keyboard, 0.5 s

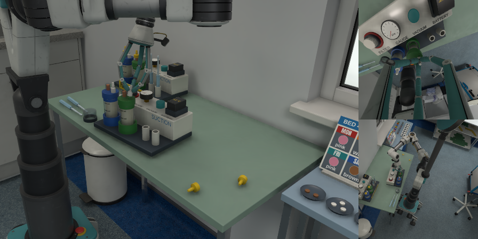R -144 416 1083, -20 95 -22, -12 -24 -96, 5, tips 0 -4 199, 9 6 199, -9 6 200. Base. Camera 1394, 1 44 90, 100 -3 0

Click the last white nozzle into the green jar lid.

> a4 f1 s4 i8 l7 x5
